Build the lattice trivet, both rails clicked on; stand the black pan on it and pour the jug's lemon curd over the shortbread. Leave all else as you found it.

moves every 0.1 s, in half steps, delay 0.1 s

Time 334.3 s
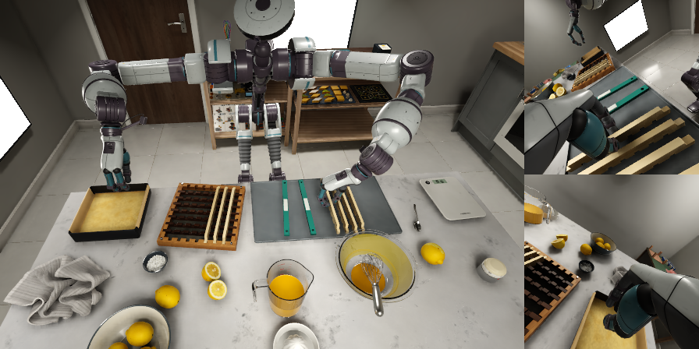C544 R380685429500600500496500400015t521540653i530575654m506576655e329646557 L567719438501600499600499508007t521457653i530429655m505428654e650626525

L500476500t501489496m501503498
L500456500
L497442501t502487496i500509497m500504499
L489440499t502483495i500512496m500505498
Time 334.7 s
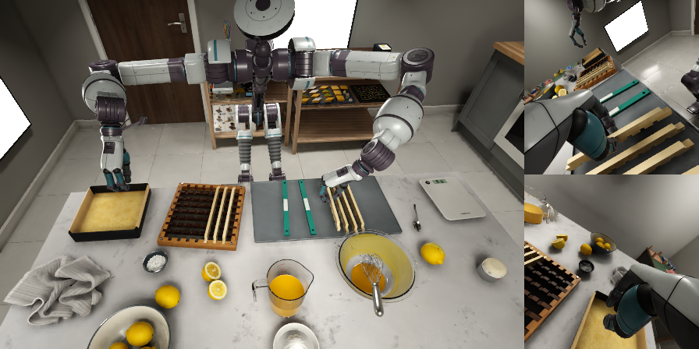C544 R380685429500600500496500400015t521540653i530575654m506576655e329646557 L567713438501600499600499508005t521455652i530430654m506429654e650624526

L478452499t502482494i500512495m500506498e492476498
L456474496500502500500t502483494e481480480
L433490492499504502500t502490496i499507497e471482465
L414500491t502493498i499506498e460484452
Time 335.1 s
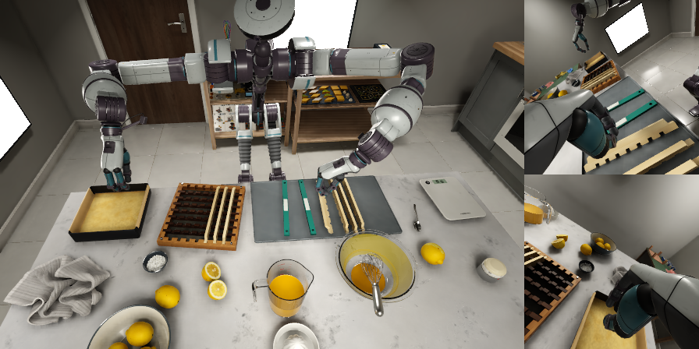C544 R380685430500600500496500400015t521540653i530575654m506576655e329646557 L560704437501600499600499507000t521447650i530434653m506434652e648619525

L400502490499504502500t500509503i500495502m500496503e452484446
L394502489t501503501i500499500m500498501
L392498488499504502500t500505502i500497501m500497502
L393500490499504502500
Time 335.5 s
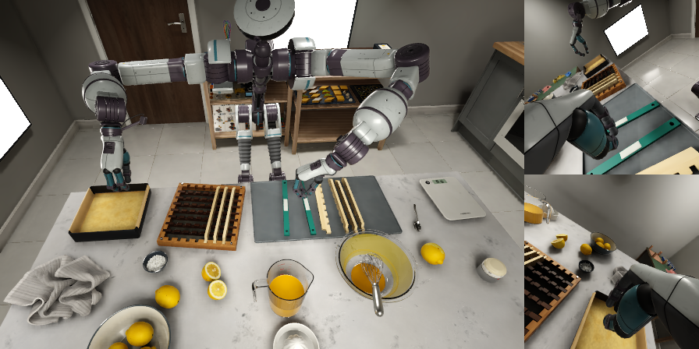C544 R380685429500600500496500400015t521540653i530575654m506576655e329647557 L539704435500600498600500504000t521451652i530432654m506432654e638615514

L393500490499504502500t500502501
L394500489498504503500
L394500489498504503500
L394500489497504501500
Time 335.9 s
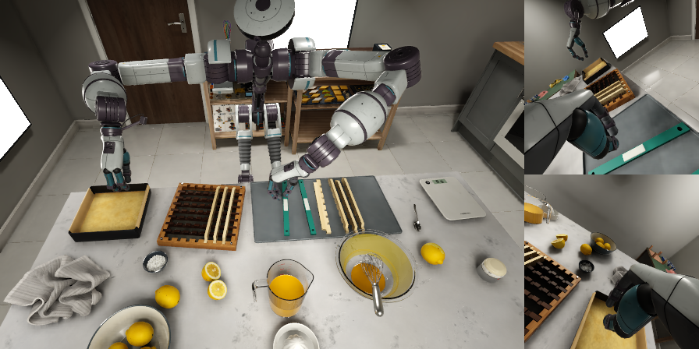C544 R380685429500600501496500400015t521540653i530575654m506576655e329647557 L516704433499600498600501501003t521453653i529430654m506430655e624613502

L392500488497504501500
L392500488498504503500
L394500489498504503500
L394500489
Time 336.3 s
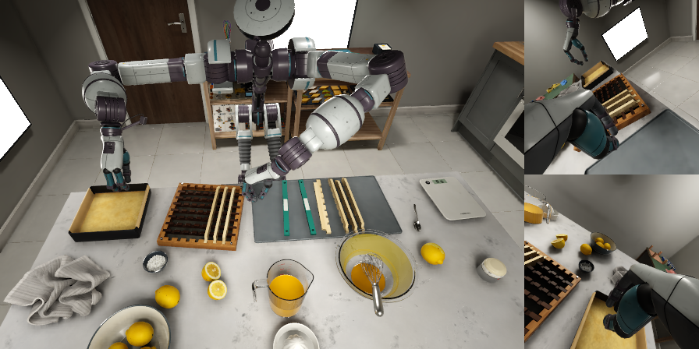C544 R380685429500600501496501400015t521540653i530575654m506576655e329647557 L493704430498600497600502498003t521453653i529430654m506430655e608613491

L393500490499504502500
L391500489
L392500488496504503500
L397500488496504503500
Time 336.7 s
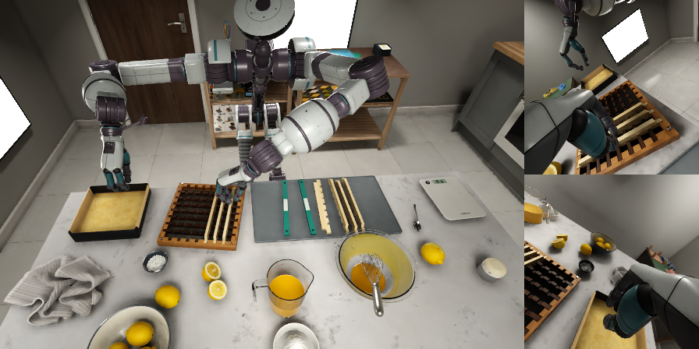C544 R380685429500600501496501400015t521540653i530575654m506576655e329647557 L469704428497600497600502495003t521454653i529430654m506430655e589613482

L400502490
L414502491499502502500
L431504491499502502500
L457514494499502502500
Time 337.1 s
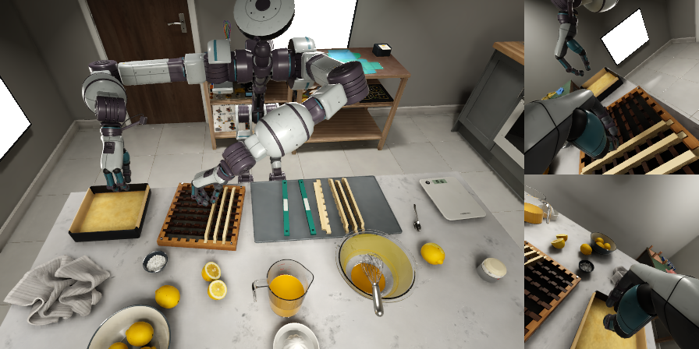C544 R380685429500600500496500400015t521540653i530575654m506576655e329647557 L449705426497600497600503493003t521454653i529430654m506430655e571616477

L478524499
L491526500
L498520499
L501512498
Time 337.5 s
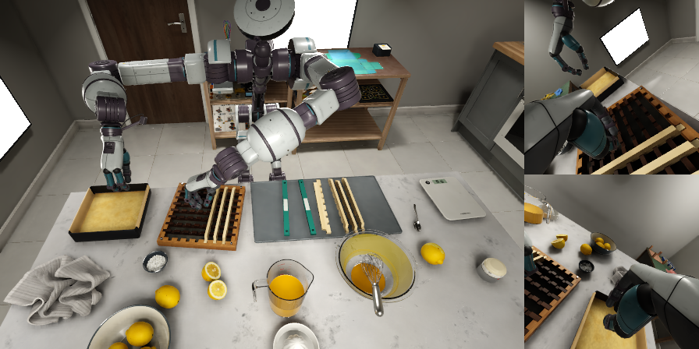C544 R380685429500600500496500400015t521540653i530575654m506576655e329647557 L444709426496600496600504492003t521454653i529430654m506430655e565619475

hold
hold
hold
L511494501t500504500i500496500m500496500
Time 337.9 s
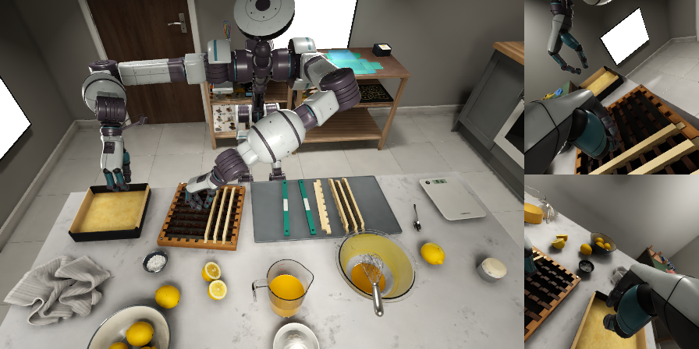C544 R380685429500600500496500400015t521540653i530575654m506576655e329647557 L444710425496600496600504492003t521454653i529430654m506430655e565620475

L525490505t500506500i500494500m500494500
L547486506500498500500
L569488509
L590492507500498500500
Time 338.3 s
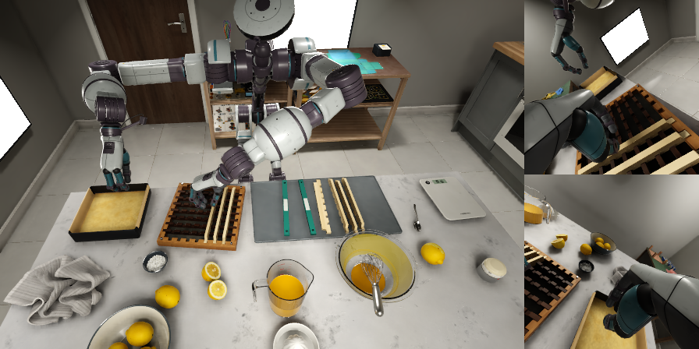C544 R380685429500600500496500400015t521540653i530575654m506576655e329647557 L451708426496600496600504493014t521459653i529425654m506425655e570618476

L604498510501496498500
L610500512
L612498513501496498500
L612500513503496499500
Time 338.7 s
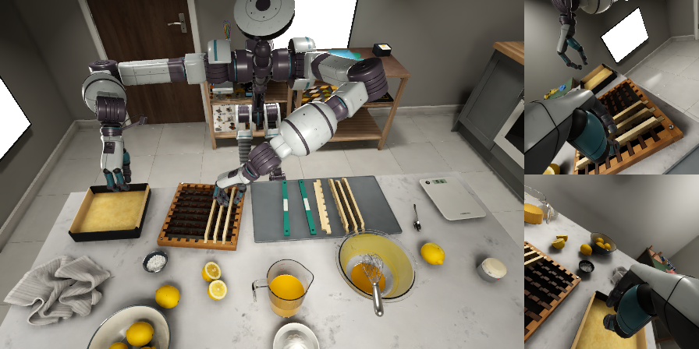C544 R380685429500600500496500400015t521540653i530575654m506576655e329647557 L474708428497600496600503495014t521459653i529424654m506424655e588615482

L610500512504496497500
L610502512504496497500
L610500512501496498500
L610500512501496498500
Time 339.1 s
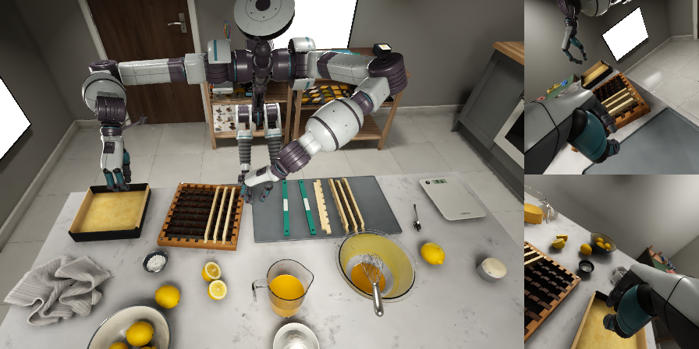C544 R380685429500600500496500400015t521540653i530575654m506576655e329647557 L498708431497600497600502499014t521459653i529424654m506424655e608614490

L610498512
L612500513502496497500
L610500512
L610500512504496497500
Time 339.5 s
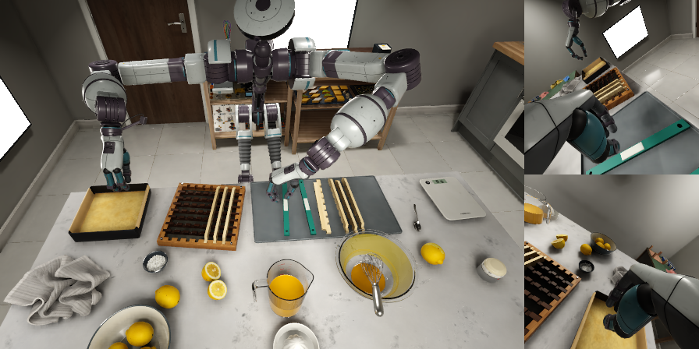C544 R380685429500600500496500400015t521540653i530575654m506576655e329647557 L522708434499600497600501502014t521459653i529424654m506424655e625616502

L610500512e560506557
L611500510501496498500
L611500510501496498500
L610502512502496497500
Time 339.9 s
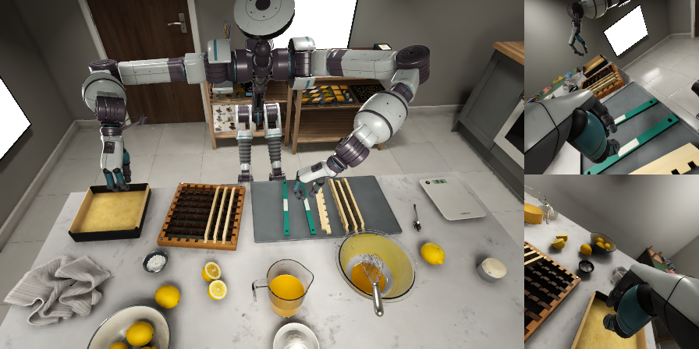C544 R380685429500600500496500400015t521540653i530575654m506576655e329646557 L546707436499600497600501504014t521459653i529424654m506424655e639617515

L607504510502496497500
L594516509
L577526506503498499500
L553528504
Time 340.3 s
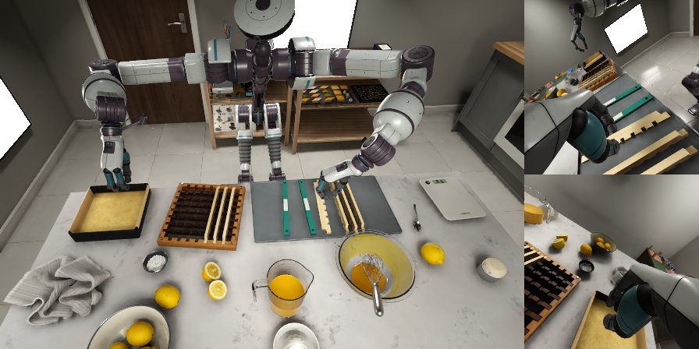C544 R380685430500600500496500400015t521540653i530575654m506576655e329646557 L568710438500600498600500506014t521459653i529424654m506424655e650622527

L533524502501498498500
L513514501
hold
hold
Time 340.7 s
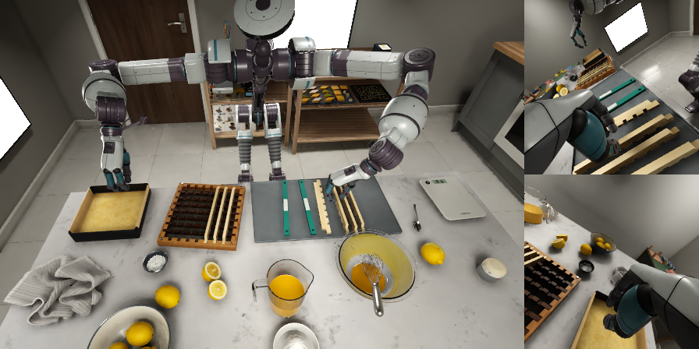C544 R380685429500600500496500400015t521540653i530575654m506576655e329646557 L574714439501600499600499508014t521459653i529424654m506424655e653625530

hold
L507506499
L510512499499500502500e503502504
L507514499
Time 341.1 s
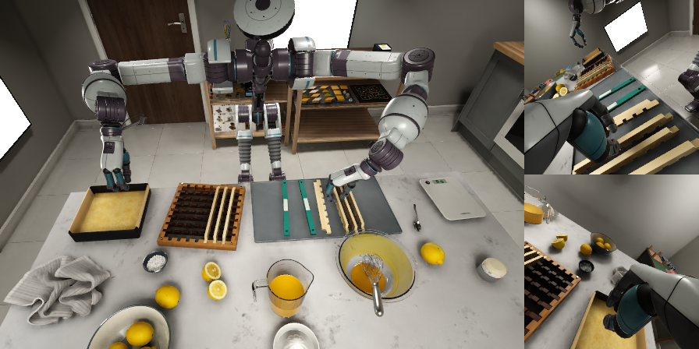C544 R380685429500600500496500400015t521540653i530575654m506576655e329646557 L575715439501600499600499508014t521459653i529424654m506424655e653625530

L503510499
L500506500
hold
hold
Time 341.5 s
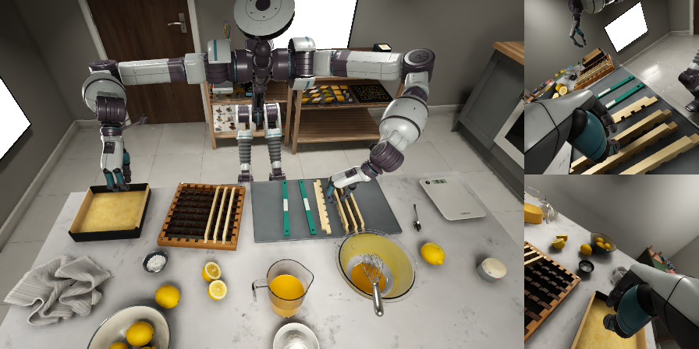C544 R380685429500600500496500400015t521540653i530575654m506576655e329646557 L575717439500600499600500508014t521459653i529424654m506424655e653626530

hold
L500502500
L500506500
L498508499
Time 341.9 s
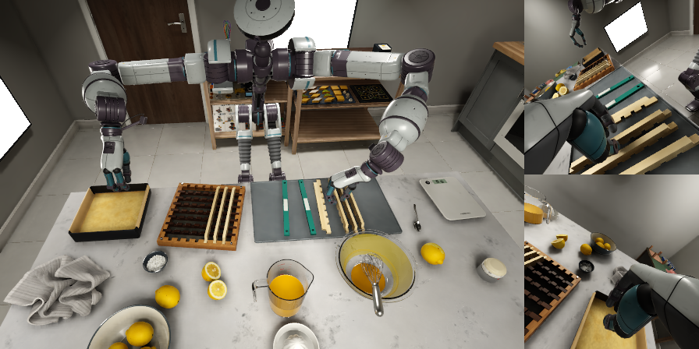C544 R380685429500600500496500400015t521540653i530575654m506576655e329646557 L575717439500600499600500508014t521459653i529424654m506424655e653626530

L498510499
L496510500
L496508500
hold
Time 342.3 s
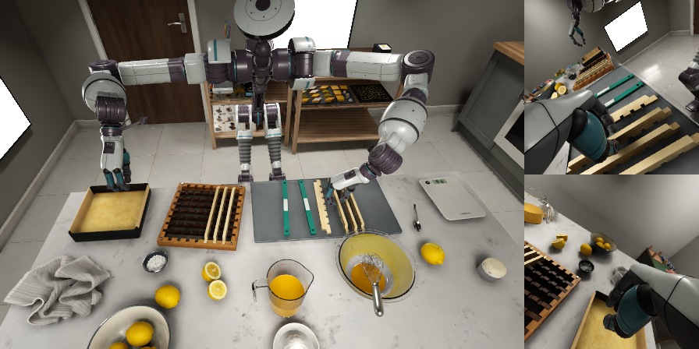C544 R380685429500600500496500400015t521540653i530575654m506576655e329646557 L574719438500600499600500508015t521459653i529424654m506424655e652627529

hold
hold
L502500501t500497500i500503500m500504500
L504500500t500495500i500504500m500505500
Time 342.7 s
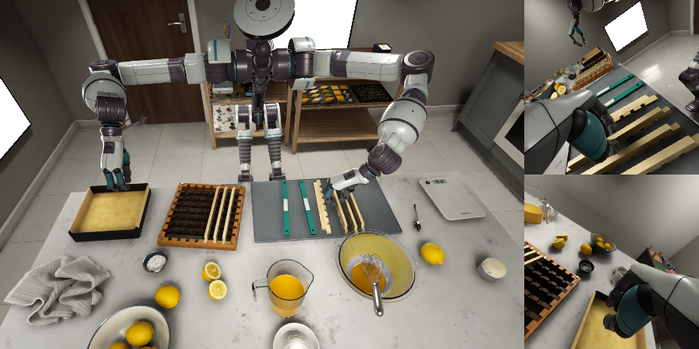C544 R380685429500600500496500400015t521540653i530575654m506576655e329646557 L574719438500600499600500508014t521459653i529424654m506425655e652627529

Li500504500m500505500
L500498500t500498500i500501500m500501500
L500488500t501491497i500505498m500503498
L500476500t502483494i500510496m500506497
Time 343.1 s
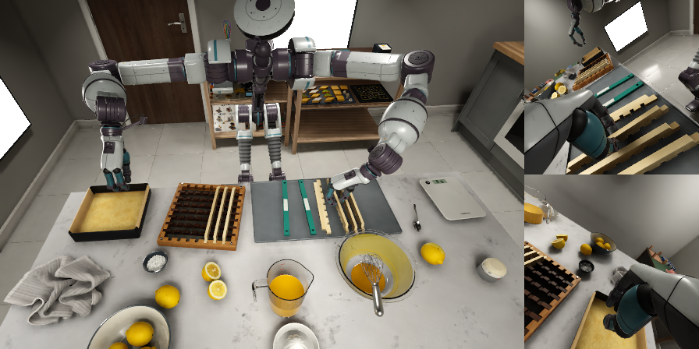C544 R380685429500600500496500400015t521540653i530575654m506576655e329646557 L575719439500600499600500508008t521456653i529428655m506428655e653627529

L500454500t502483494i500511496m500506497
L497438501t502483494i500511496m500506497
L485440498500502500500
L470458499
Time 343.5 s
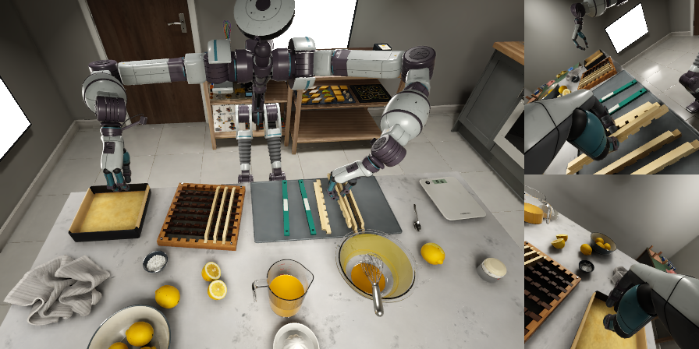C544 R380685429500600500496500400015t521540653i530575654m506576655e329646557 L575708438500600498600500508004t522454652i530429654m506429654e653624531

L448478494e478478474
L427492491500502500500e469474462
L405500490500504500500
L394498489499504502500t501484494
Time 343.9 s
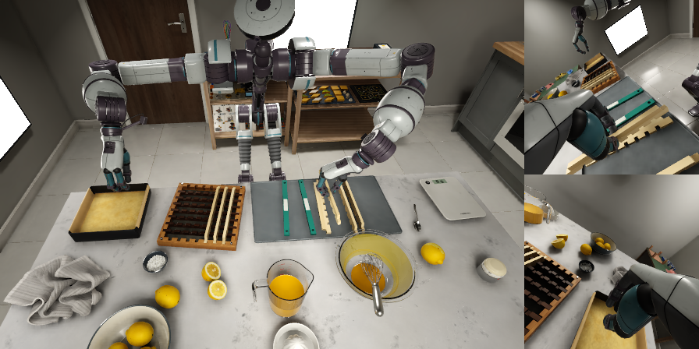C544 R380685429500600500496500400015t521540653i530575654m506576655e329647557 L562704437500600499600500506004t522454652i530429654m506429654e649619526

L390500488499504502500t501484495
L389500490499504502500
L387500489499504502500
L388500487498504503500
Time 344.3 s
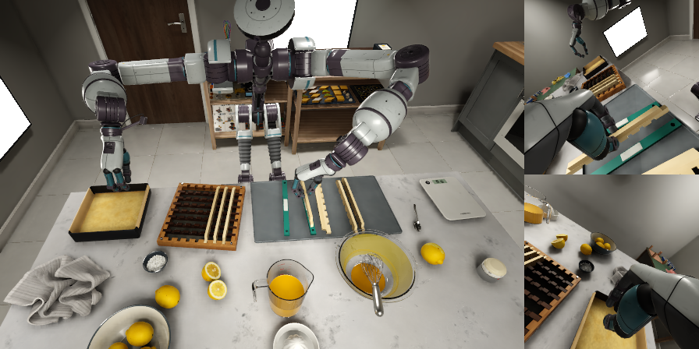C544 R380685429500600501496501400015t521540653i530575654m506576655e329646557 L538704435500600499600500503004t521454653i530429654m506429654e638616514

L388500487t501485495i499510497
L390500488496502503500e428486444
L390500488497504501500t501486495m500505498e425484446
L390498488499504502500t501487495i500509496e424492448
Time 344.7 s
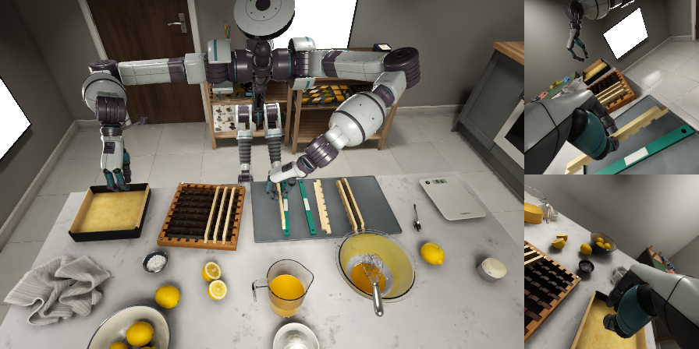C544 R380685429500600501496501400015t521540653i530575654m506576655e329646557 L514704432499600497600501500005t521454653i529429654m506429654e623614501

L387500489498504503500t501488496i500509497e423498450
L390500488498504503500i500508497
L390498488498504503500t501486495i500509497m501505498
L390500488
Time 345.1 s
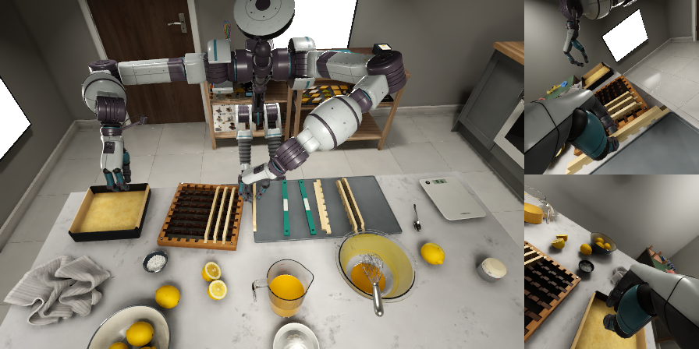C544 R380685429500600500496500400015t521540653i530575654m506576655e329646557 L490704430497600497600503497005t521454653i529429654m505429654e606613490

L388500487497504501500
L388498487496504503500
L390500488498504503500
L394500489
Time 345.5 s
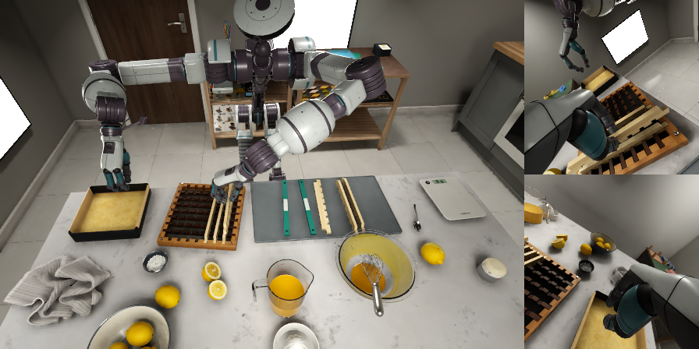C544 R380685429500600501496501400015t521540653i530575654m506576655e329646557 L465704428496600496600504494005t521454652i530429654m506429654e586613481

L407500489499502502500
L424502492496502503500
L450514495
L472526496499502502500
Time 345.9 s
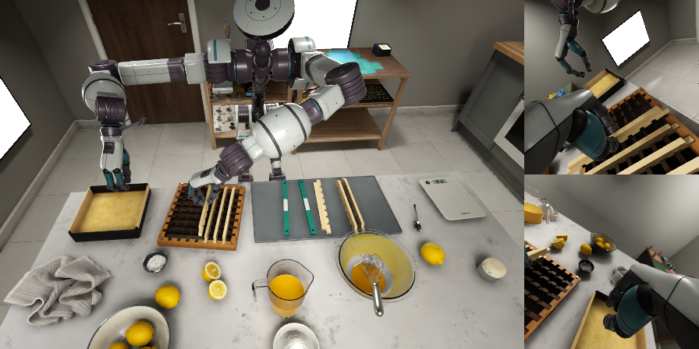C544 R380685429500600501496501400015t521540653i530575654m506576655e329646557 L448705426495600496600504492005t521454652i530429654m506429654e569616477

L490528497
L498524499
hold
L502504501
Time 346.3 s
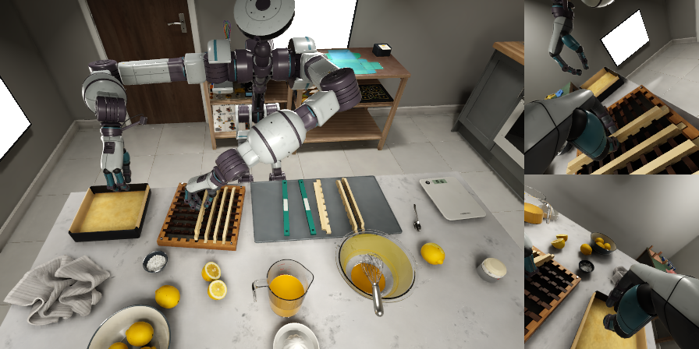C544 R380685429500600500496500400015t521540653i530575654m506576655e329646557 L444710425495600496600505492005t521454652i530429654m506429654e565620475

hold
hold
L502498501500502500500
L502498501500504500500
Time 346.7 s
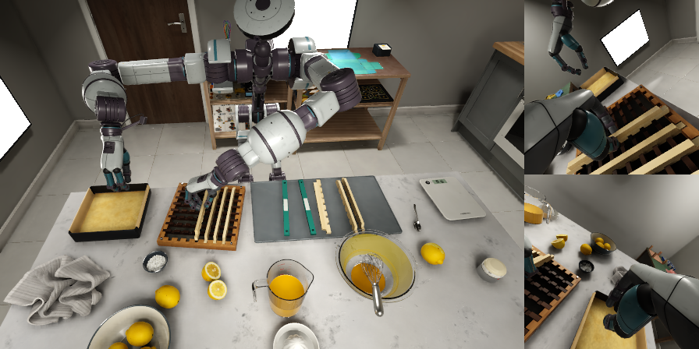C544 R380685429500600500496500400015t521540653i530575654m506576655e329646557 L444710426494600496599505491005t521454652i530429654m506429654e565621475

L500502500500504500500
L500506500
L500508500
L500510500
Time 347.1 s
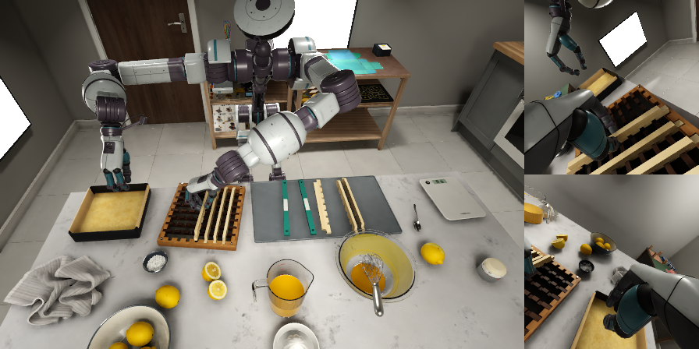C544 R380685429500600500496500400015t521540653i530575654m506576655e329646557 L444711426494600496599505489005t521454652i530429654m506429654e566622475

L500510504
L499508506
L501510503503500499500
L501514498504500500500
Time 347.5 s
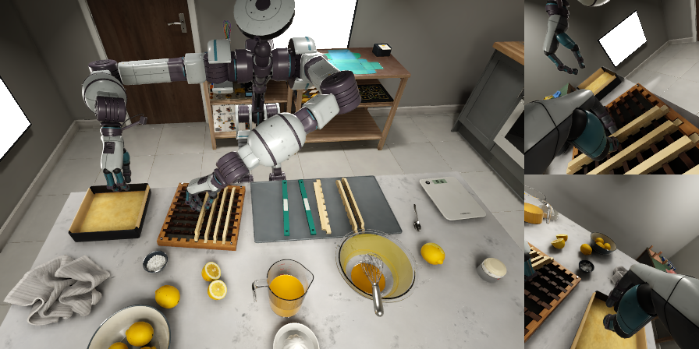C544 R380685429500600500496500400015t521540653i530575654m506576655e329646557 L444713426494600496599505489005t521454652i530429654m506429654e566623475

L499518497504500500500
L499518497503500499500
hold
L500502500
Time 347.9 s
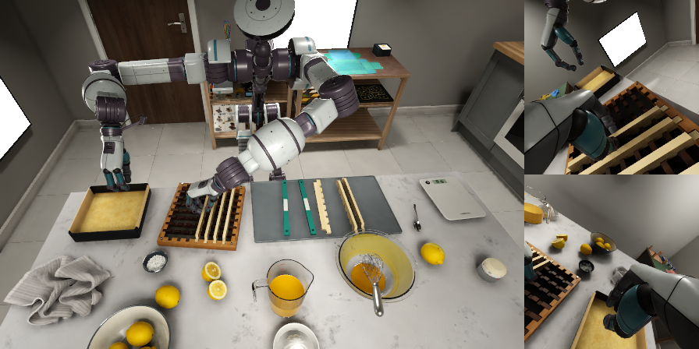C544 R380685429500600500496500400015t521540653i530575654m506576655e329646557 L444717426495600499599505489005t521454652i530429654m506429654e565626474

hold
hold
Lt501489497i500507498m500504499
Lt500496499i500503499m500501499
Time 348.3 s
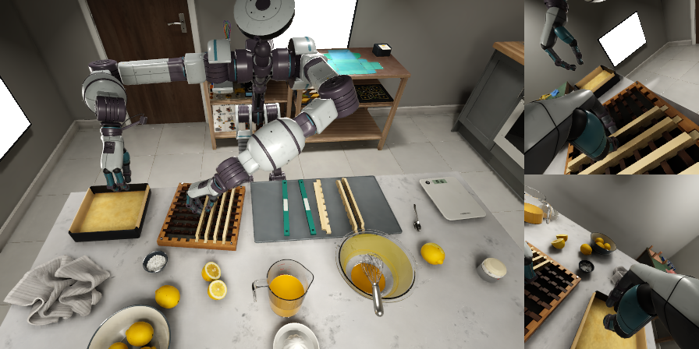C544 R380685429500600500496500400015t521540653i530575654m506576655e329646557 L444717426495600499599505489005t521454652i530429654m506429654e564626474

Lt500501500i500499500m500500499
L500500500m500499500
Li500499500m500499500
Lt500501500i500499500m500499500
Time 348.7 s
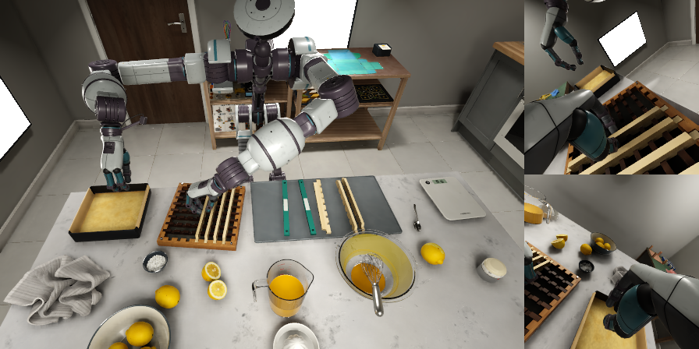C544 R380685429500600500496500400015t521540653i530575654m506576655e329646557 L444717426495600499599505489008t521456653i530427654m506428654e564626474

Lt500502500i500498500m500498500
hold
L500498500i500499500
L500490500
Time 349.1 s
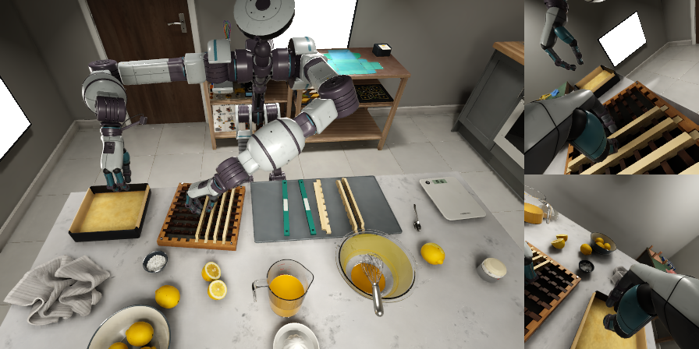C544 R380685429500600500496500400015t521540653i530575654m506576655e329646557 L444717426495600499599505489011t521457653i530426654m506426654e564626474

L502476501t500501500
L504462500
L511456501m500499500
L529468502t500501500i500499500
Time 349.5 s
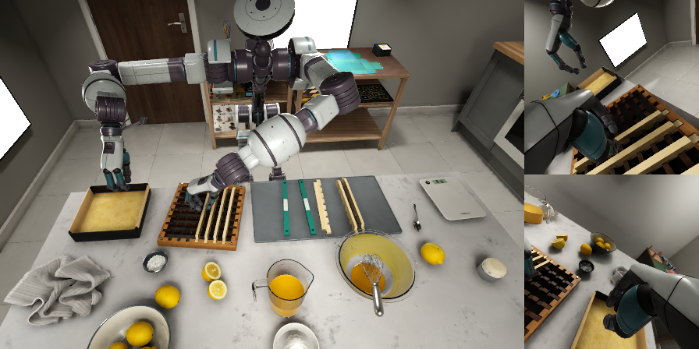C544 R380685429500600500496500400015t521540653i530575654m506576655e329646557 L445711426495600499599505489012t521458653i530426654m506426655e565623474

L550484505502498501500m500499500
L575494505503496499500
L595498507501496498500t501501501
L608500508
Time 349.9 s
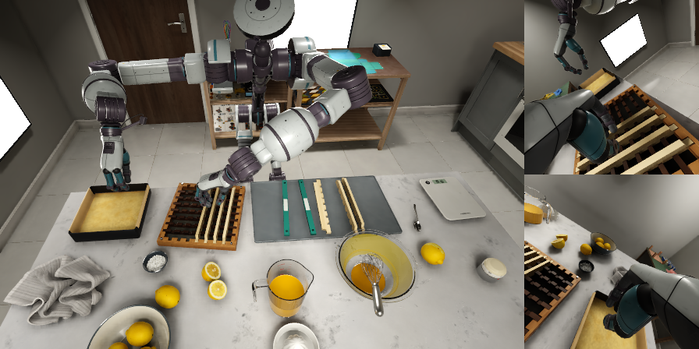C544 R380685429500600500496500400015t521540653i530575654m506576655e329646557 L457707427495600499600505491014t521459653i530425654m506425655e575619477

L611500510501496498500
L611500510501496498500
L611500510501496498500
L612502508501496498500
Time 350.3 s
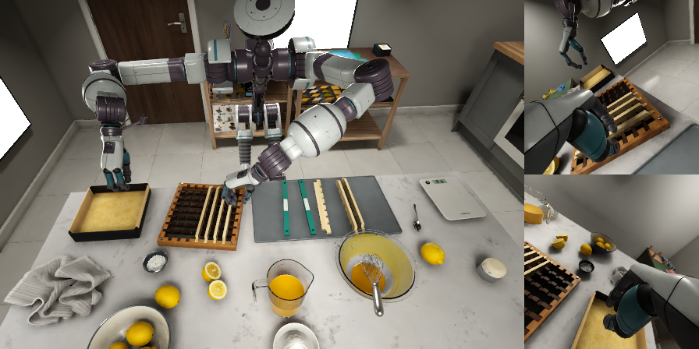C544 R380685429500600500496500400015t521540653i530575654m506576655e329646557 L481707429496600498600504494015t522460654i530425654m506425655e594617483

L612500508501496498500
L611498510501496498500
L611500510502496497500
L612500508502496497500
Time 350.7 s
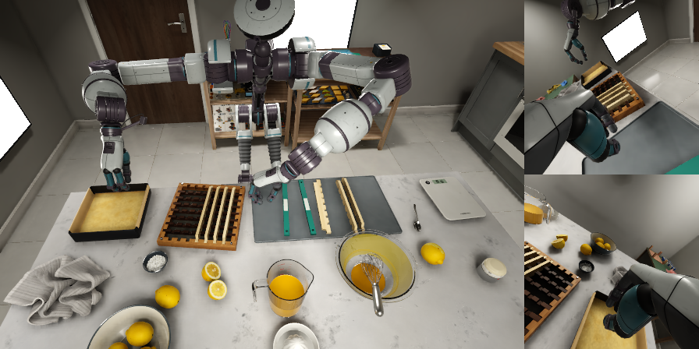C544 R380685429500600500496500400015t521540653i530575654m506576655e329646557 L505707431496600498600503497015t522460654i530425654m506425655e613617493

L612500508501496498500
L611500510501496498500
L611500507501496498500
L611500507501496498500
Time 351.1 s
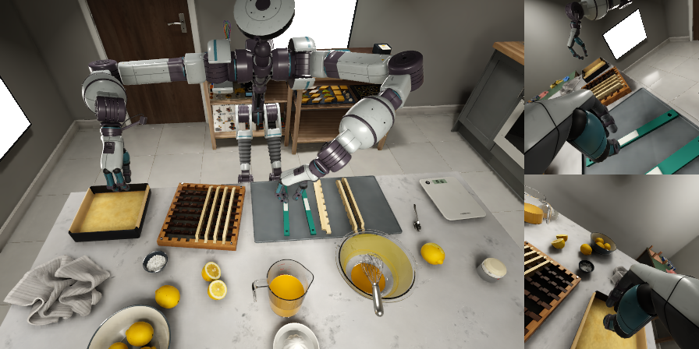C544 R380685429500600500496500400015t521540653i530575654m506576655e329646557 L530707432498600498600502501015t522460654i530425654m506425655e630618505

L611500510
L611500510502496497500e549506555
L611500507500496496500e545504555
L611502507499496497500e543510554
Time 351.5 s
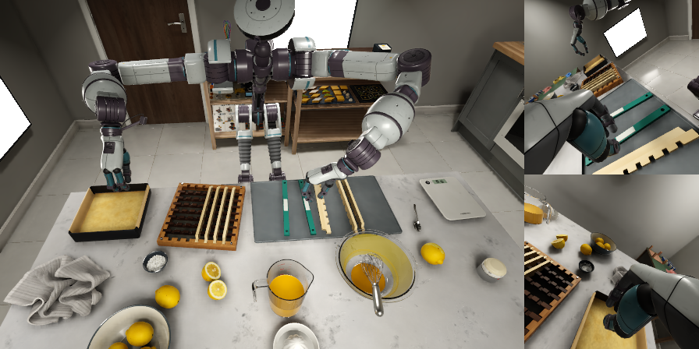C544 R380685429500600500496500400015t521540653i530575654m506576655e329646557 L554708434499600499600501503015t522460654i530425654m506425655e643621517

L608504508501496498500e540512552
R500500500 L597516506501496498500
L579526506
L554528503501498498500
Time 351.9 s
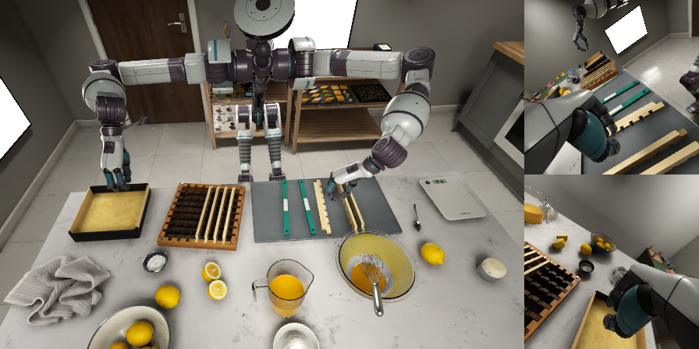C544 R380685430500600500496500400015t521540653i530575654m506576655e329646557 L576710436499600498600501506015t522460654i530425654m506425655e652624529

L531522501
L513514501
hold
hold
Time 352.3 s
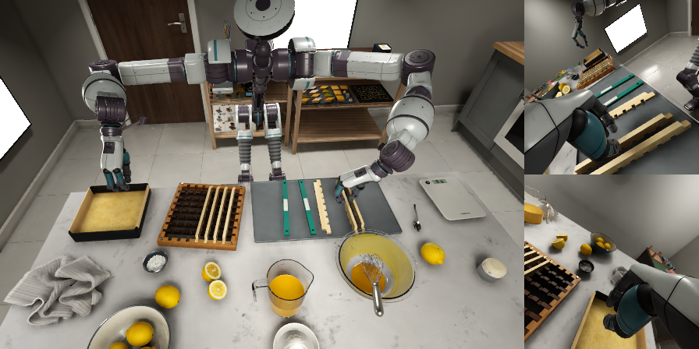C544 R380685429500600500496500400015t521540653i530575654m506576655e329646557 L582714436500600499600500507015t522460654i530425654m506425655e654628532

hold
L503506499501500498500
L504514500
L504516500
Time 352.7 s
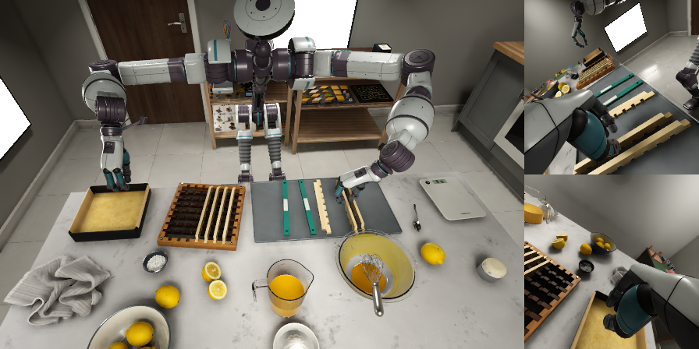C544 R380685429500600500496500400015t521540653i530575654m506576655e329646557 L583714436501600499600499507015t522460654i530425654m506425655e654627531

L502512501
hold
hold
hold
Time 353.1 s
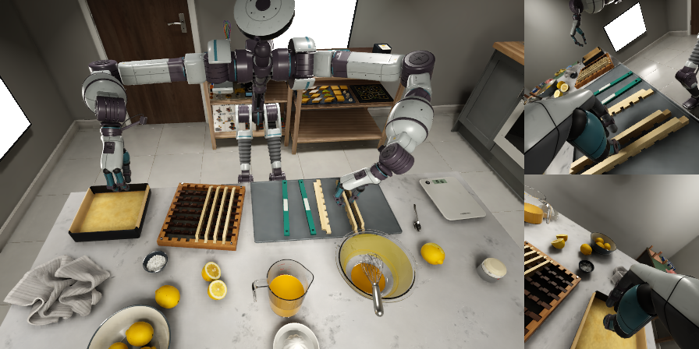C544 R380685429500600500496500400015t521540653i530575654m506576655e329646557 L583717436501600499600499507015t522460654i530425654m506425655e654628531

L501504498
L501506498
L498508499499500502500
L496508500
